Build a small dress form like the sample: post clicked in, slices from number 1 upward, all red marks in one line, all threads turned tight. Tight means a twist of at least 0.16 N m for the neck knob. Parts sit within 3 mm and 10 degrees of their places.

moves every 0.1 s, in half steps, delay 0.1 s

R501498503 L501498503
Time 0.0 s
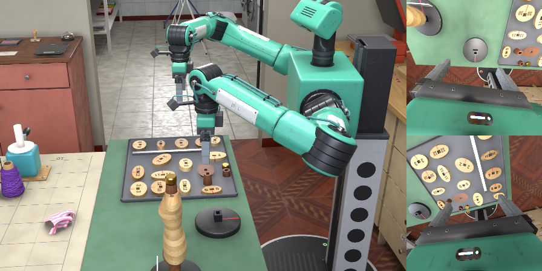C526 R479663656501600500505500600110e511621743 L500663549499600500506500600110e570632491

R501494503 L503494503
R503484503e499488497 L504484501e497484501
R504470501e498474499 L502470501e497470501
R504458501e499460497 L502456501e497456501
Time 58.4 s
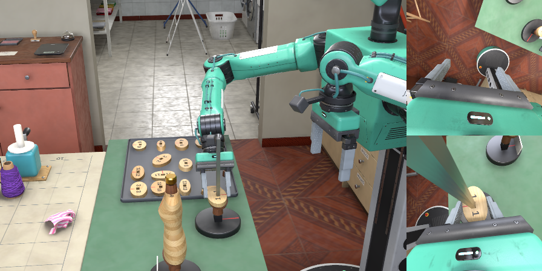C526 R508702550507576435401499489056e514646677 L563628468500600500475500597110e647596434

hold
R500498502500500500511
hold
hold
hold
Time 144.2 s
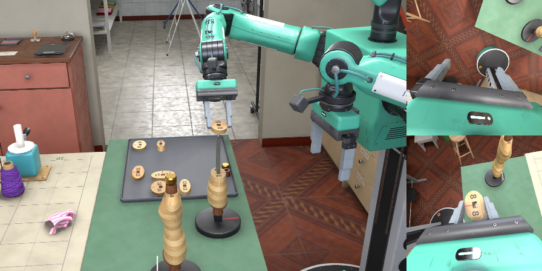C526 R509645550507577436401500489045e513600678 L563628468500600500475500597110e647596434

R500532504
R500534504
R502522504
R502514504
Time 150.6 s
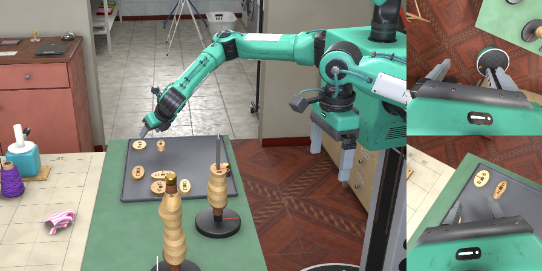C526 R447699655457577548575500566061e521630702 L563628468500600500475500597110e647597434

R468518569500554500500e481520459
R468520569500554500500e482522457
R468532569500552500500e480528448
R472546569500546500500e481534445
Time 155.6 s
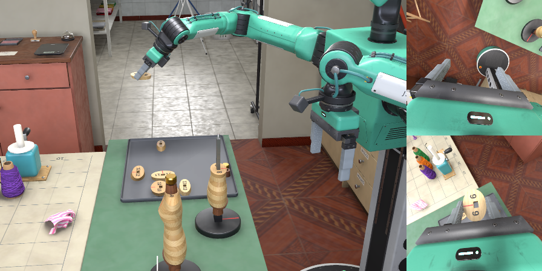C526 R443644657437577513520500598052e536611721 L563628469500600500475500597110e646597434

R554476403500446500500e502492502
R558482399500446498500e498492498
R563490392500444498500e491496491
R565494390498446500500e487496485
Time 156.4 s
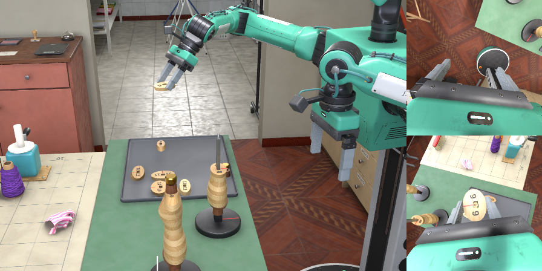C526 R468639613446577465444499583052e533609718 L563628468500600500475500597110e646597434

R575506385500444498500e464494455
R575506387500444498500
R575506389500446500500
R573508389500446500500
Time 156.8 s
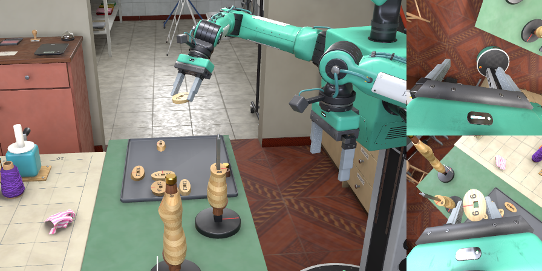C526 R484641589465577447416499555052e526609709 L563628468500600500475500597110e647596434

R575510389500444500500e456508425
R575512391498444500500e457512419
R574512397498446500500e461514417
R570512404500450500500e465516415
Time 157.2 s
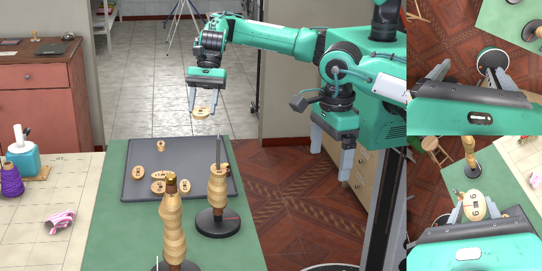C526 R499643565488577437402499517052e517610694 L563628468500600500475500597110e647596434

R558510421500458500500
R543506442500468500500
R524502472498484500500
R511500493498494500500
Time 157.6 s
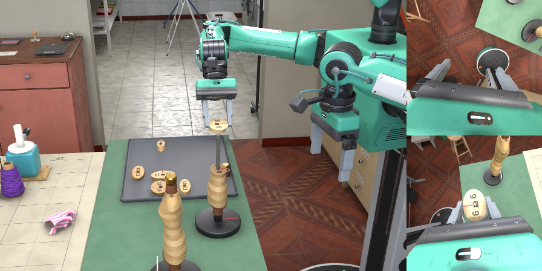C526 R510645550506577437401499490052e511613678 L563628468500600500475500597110e646597434

hold
hold
hold
hold
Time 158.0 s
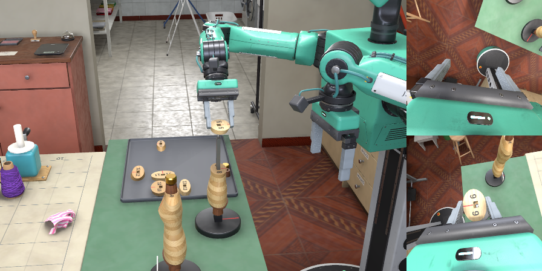C526 R510645550507577436401499489052e511614677 L563628468500600500475500597110e646597434

R500518504
R500534504
R500534504
R502522504
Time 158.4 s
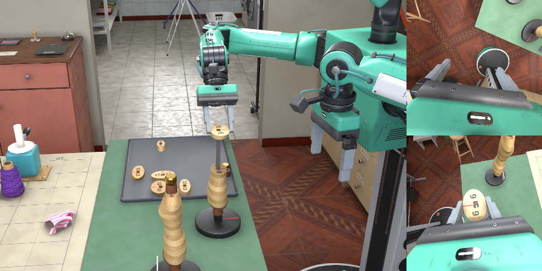C526 R510650550507577437401499489052e511616677 L563628468500600500475500597110e647597434

R502514504
R502514502
R502508502
hold
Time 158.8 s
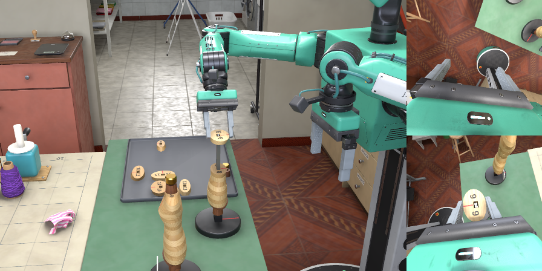C526 R510654550507577437401499489052e511618678 L563628468500600500475500597110e646597434

hold
R502522502e498508500
R502548502e498518500
R502572502
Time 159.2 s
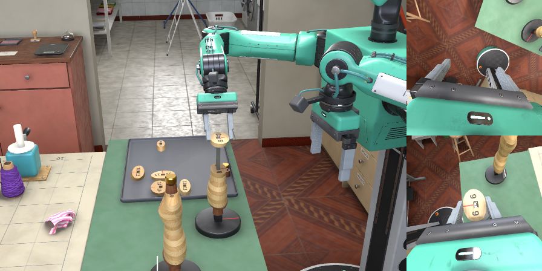C526 R510657550507577437401499489052e511619678 L563627468500600500475500597110e647597434

R502582502
R502568502
R502554502
R502538502
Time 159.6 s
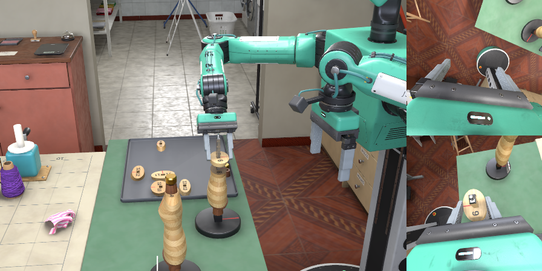C526 R510672550507577436401499489052e511627678 L563628468500600500475500597110e647597434

R502526502
R502514502
hold
hold
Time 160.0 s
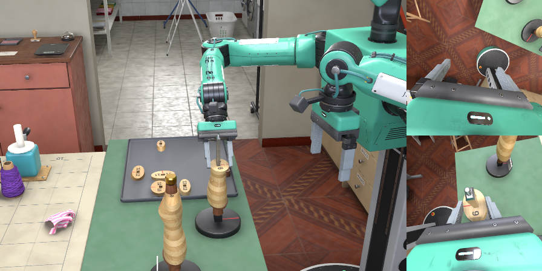C526 R510677550507577436401499489052e511630678 L563628468500600500475500597110e647597434

R502500502500500500511
hold
hold
hold
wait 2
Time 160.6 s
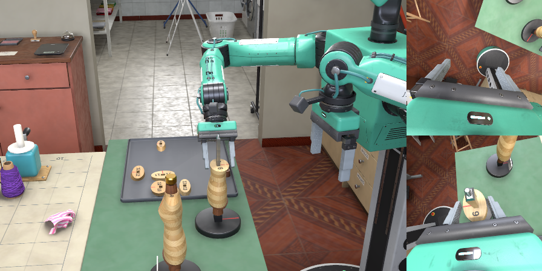C526 R510677550507577437401499489063e511630678 L563628468500600500475500597110e647597434

hold
hold
R500496504
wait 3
R498486528e506488524
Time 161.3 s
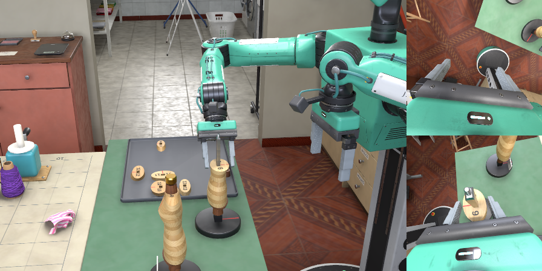C526 R510677550507577437401499489063e511630678 L563628468500600500475500597110e647597434

R493474557500504500525e514482551
R475472580500518500500e524484574
R459482586500532500500e529486578
R444494575498542500500e528490566
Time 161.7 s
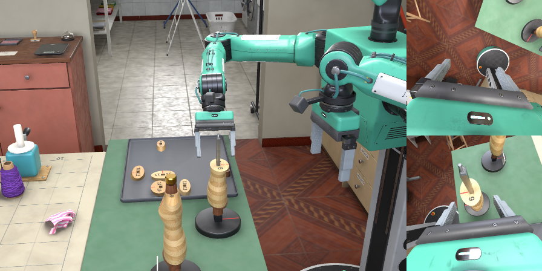C526 R506672562501577436400499497088e514627687 L563628468500600500475500597110e647596434

R441506559500548500500e520494543
R442516549500550500500
R444520547500550500500
R446526547500552500500
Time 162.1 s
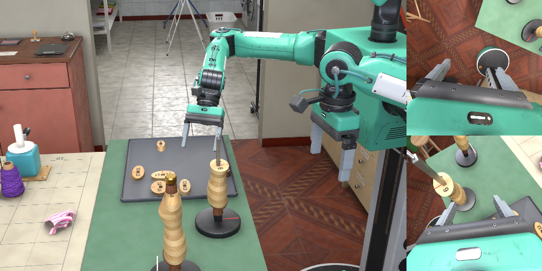C526 R494675573480577439405500531088e519626698 L563628468500600500475500597110e647597434

R448530547500552500500
R452538544500552500500
R453542542500552500500
R457546540500550500500
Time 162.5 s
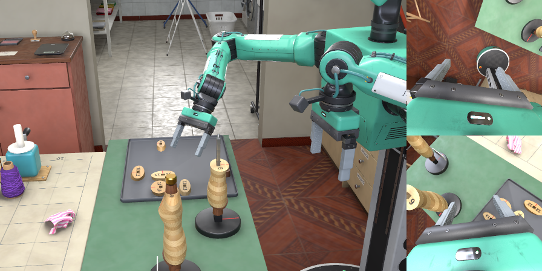C526 R483682583459577451423500564088e521630701 L563628468500600500475500597110e647597434

R459548540500550500500e497528486
R461550539500552502500
R461552541500552502500
R463554541500552500500
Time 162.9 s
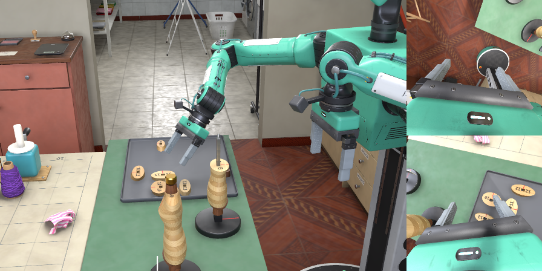C526 R474692590444577469451500587088e521637699 L563628468500600500475500597110e647597434

R461558539500550500500
R459568536500546500500e495542468
R460578531500540502500e495540466
R468570521500526502500
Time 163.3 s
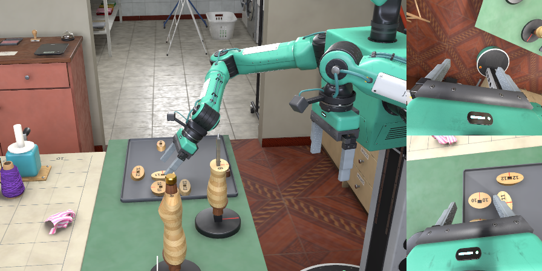C526 R465706598437577490484500599088e520645694 L563628468500600500475500597110e647597434

R479554510500512500500
R488528503
hold
R502498502
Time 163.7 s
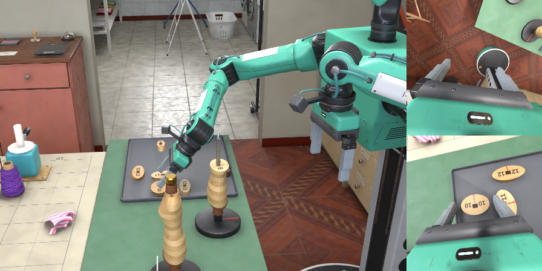C526 R461716600436577495493500600088e520651690 L563628468500600500475500597110e647597434

hold
R502502502
R500518500
R498534498
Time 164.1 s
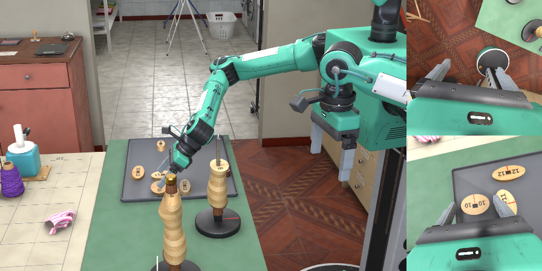C526 R461716600436577495492500600088e520651690 L563628468500600500475500597110e647597434

R498542500
R500536502
R502522502
Re498500494
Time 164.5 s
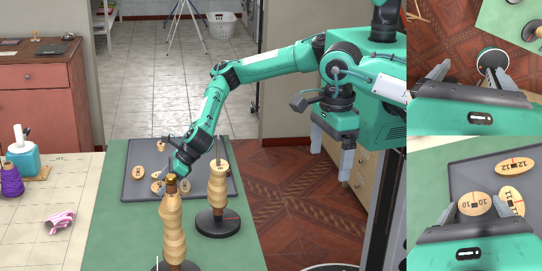C526 R460724599436577495492500600088e521655688 L563628468500600500475500597110e647597434

hold
hold
R502498500500500500474
hold
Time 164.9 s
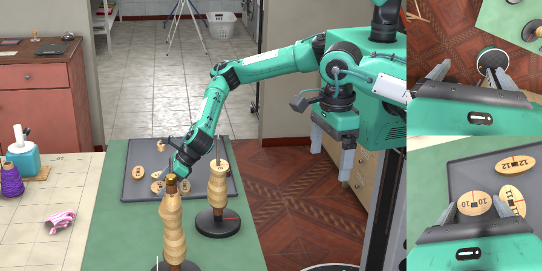C526 R460725599436577495492500600088e521655688 L563628468500600500475500597110e647597434

hold
hold
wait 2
R502466502
R502432502498496502500
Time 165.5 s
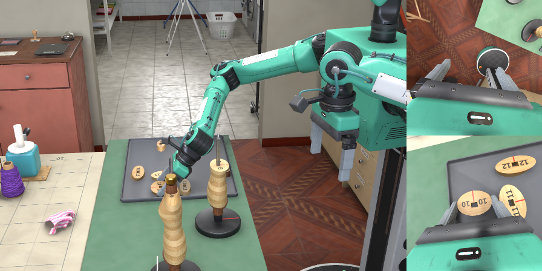C526 R460725599436577495492500600079e521655688 L563628468500600500475500597110e647597434

R502400498498484500500e494448529
R504390496500470500500e497436538
R503392492500456500500e502432544
R507408491500450500500e508440546
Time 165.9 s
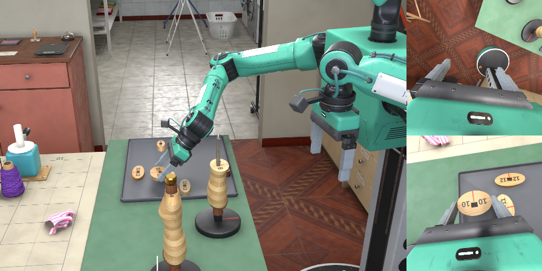C526 R461707598437577488481500598079e520646693 L563628468500600500475500597110e647597434

R507416491500446500500e512446543
R507420491500446500500e511444537
R507420491500446500500e511448531
R509422491500446500500e510454525
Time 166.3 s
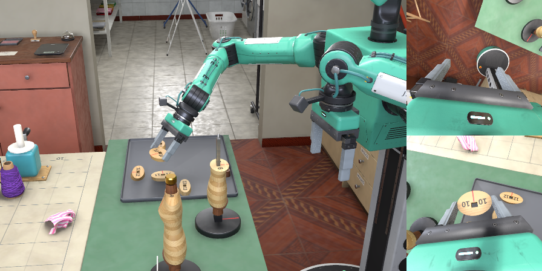C526 R462689596446577466447500585079e522634703 L563628468500600500475500597110e647597434

R511422491500446500500e507458517
R511422493500446500500
R511424493500446500500
R513424493500446500500
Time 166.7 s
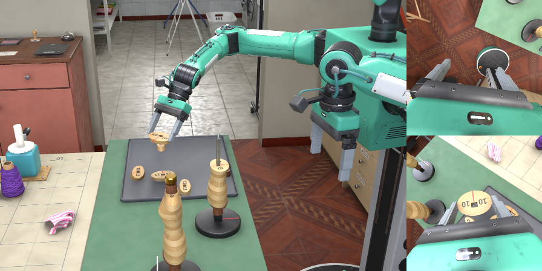C526 R464673594463577448419500558079e524625707 L563628468500600500475500597110e647596434

R515426491500446500500
R519428488500446500500
R521430488500444500500
R523436488500444500500
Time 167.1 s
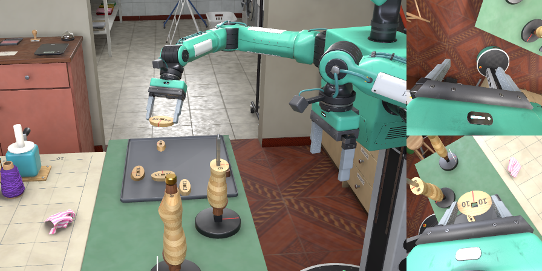C526 R466658592485577438403500523079e523622706 L563628468500600500475500597110e647596434

R525440486500446500500e477488460 Le496498500
R527444482500446500500e474486452
R530448479500446500500e471486446 Le496494502
R536460475500446500500e473490442
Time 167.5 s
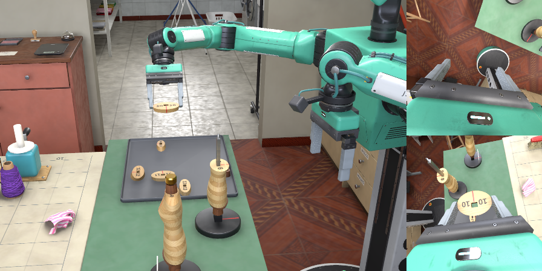C526 R471645589510577437401500483079e519619699 L563628468500600500475500597110e647596434

R543474466500446500500e473496436
R551484458500446500500e472496430
R556496451500446500500
R558502449500448500500
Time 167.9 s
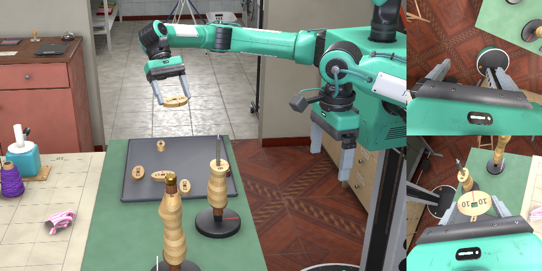C526 R479639582534577446415500447079e513618686 L563628468500600500475500597110e647596434

R558508449500448500500
R556508451500446500500
R556510451500446500500e487500413
R554508453500446500500
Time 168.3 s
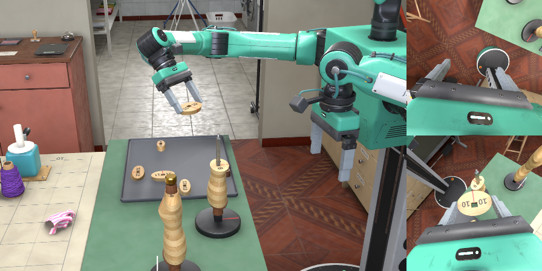C526 R491641571552577463442500419079e509619670 L563628468500600500475500597110e647596434

R554508453500448502500
R554510453500448502500
R552512455500448500500
R549512458500450500500e507484413
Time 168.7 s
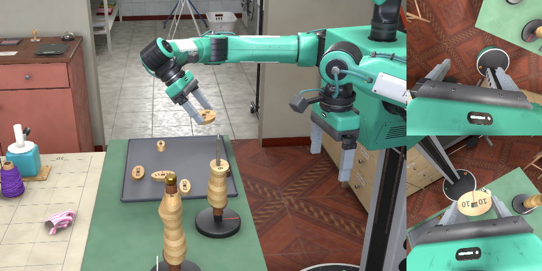C526 R502643561562577485477500403079e507619652 L563628468500600500475500597110e647596434

R539508465498458500500e508468427
R530504473498468500500e509468443
R519502488500482500500e507484467
Re502496482
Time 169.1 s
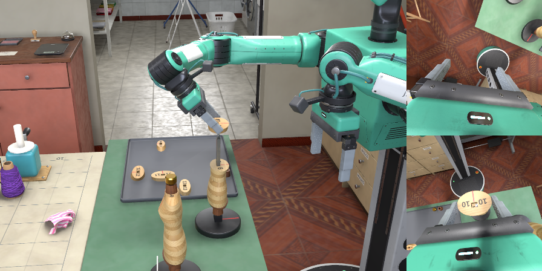C526 R510645552564576505508499400079e509614637 L563628468500600500475500597110e647596434

hold
hold
R500516502
R500532500
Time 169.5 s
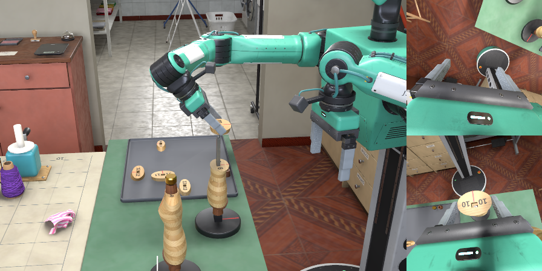C526 R511645552564577507511500401079e509614635 L563628468500600500475500597110e647596434

R500532500
R500520502
R502516504
R502514504
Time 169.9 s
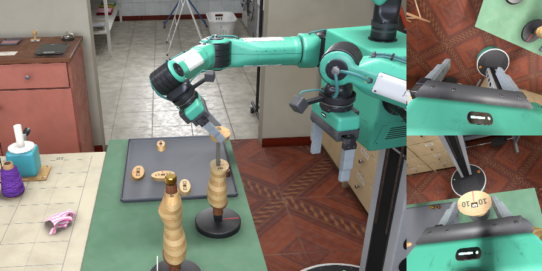C526 R510651552564576507511500401079e509617635 L563628468500600500475500597110e647596434

R502508504
hold
hold
hold
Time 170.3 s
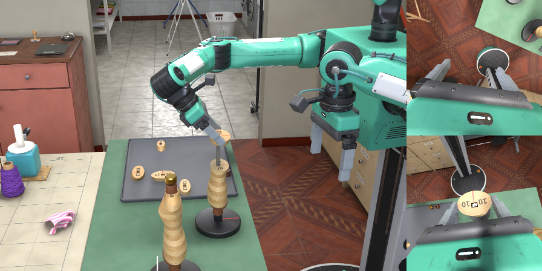C526 R510653552564577507511500401079e509619635 L563628468500600500475500597110e647596434

R502530504e500512496
R502562504e500526496
R502580502e502538498
R500574502e501540492
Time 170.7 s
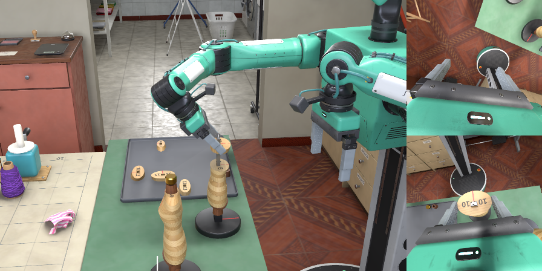C526 R511662552564576507511500401079e509621636 L563628468500600500475500597110e647596434

R502558502e501530492
R502538504
R502518504
hold
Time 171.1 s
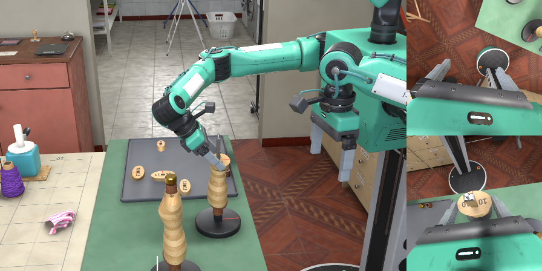C526 R511673552564577507511500401079e509627636 L563628468500600500475500597110e647597435

hold
hold
R502498502500500500511
hold
hold
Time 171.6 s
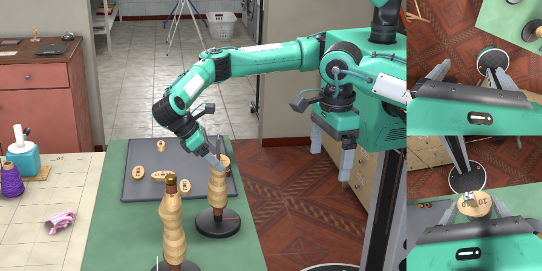C526 R511673552564577507511500401089e509628636 L563628468500600500475500597110e647597435

hold
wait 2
R474484502
R444474503500502500503
R426482524500518500500
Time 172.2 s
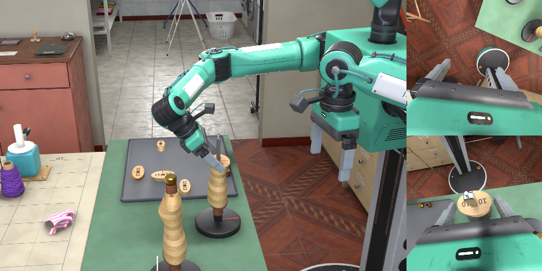C526 R509673552564576507511500401090e509627635 L563628468500600500475500597110e647597435

R426504552500534500500e494502551
R434526578500546500500e492512595
R451538588500552502500e494520615
R459548590500554500500e502530622
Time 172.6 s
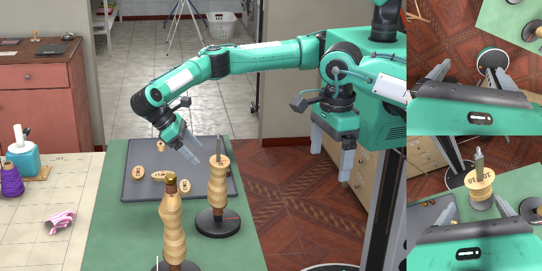C526 R494672560564576493490500401093e508627644 L563628468500600500475500597110e647596434

R459544588500554500500
R459546588500554500500
R457546588500554500500
R455546590498554500500e526520600
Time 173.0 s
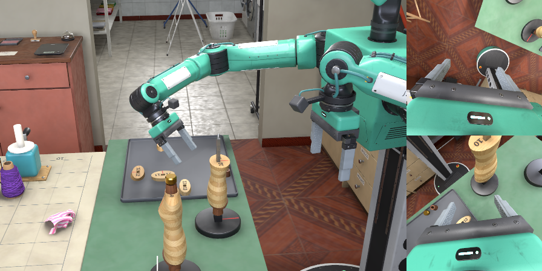C526 R485683578557577470452500412093e510633670 L563628468500600500475500597110e647596434

R456548592500554500500e532514596
R456546592500554502500e538514593
R456546592500554500500e539518583
R454546592500554500500e540518575
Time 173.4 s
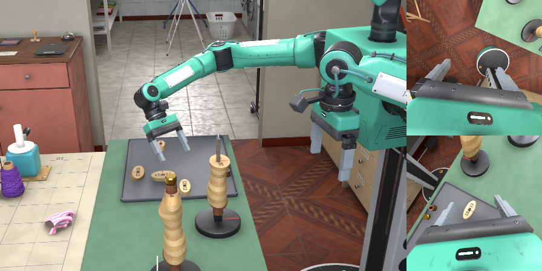C526 R475693597540577450422500437093e517637691 L563628468500600500475500597110e647596434

R453548590500552500500e542516567
R459560580500550502500e537518553
R463570565500544502500e529522536
R479568534500528500500e515526511
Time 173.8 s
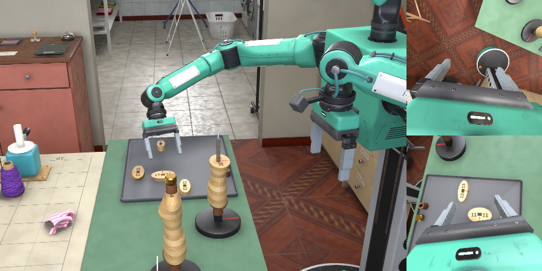C526 R465704615519577439404500471093e525640706 L563628469500600500475500597110e647596434

R493558507500514500500e501526492
R501534492
hold
hold
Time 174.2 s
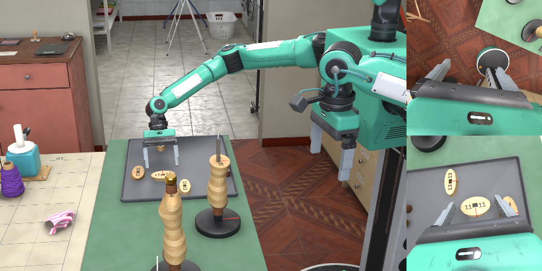C526 R462716619511577437401500484093e527644707 L563628468500600500475500597110e647596434

hold
hold
hold
hold
R502498498
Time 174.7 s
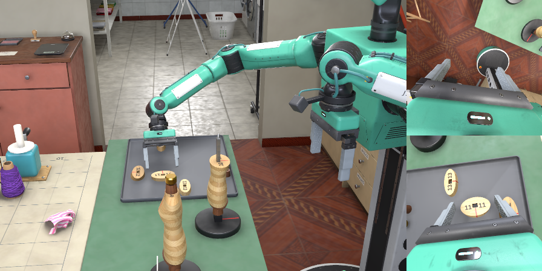C526 R462716619510577437401500484093e527644707 L563628468500600500475500597110e647596434

hold
hold
R500498502
hold
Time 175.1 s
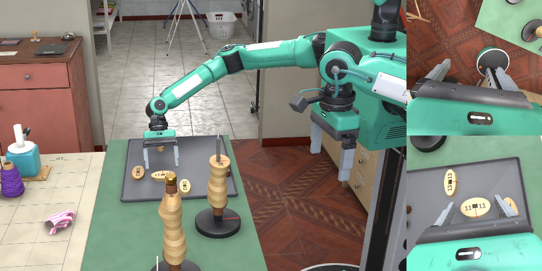C526 R462716618510577437401500484093e527644707 L563628468500600500475500597110e647596434

R502508500
R506526498
R506540498
R504542500
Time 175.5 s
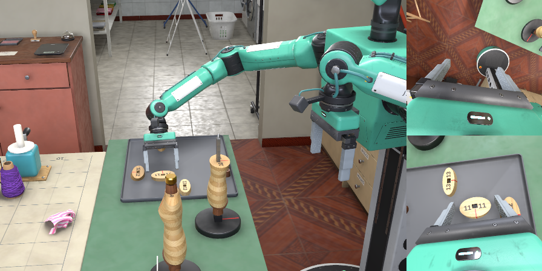C526 R463720618511577437401500484093e527646706 L563628468500600500475500597110e647596434

R502528502
R502512502
hold
R502498500
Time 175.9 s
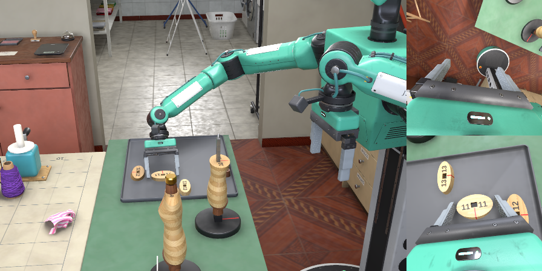C526 R463725618510577437401500484093e527649705 L563628468500600500475500597110e647596434

hold
R502498502500500500471
R502498502
hold
hold
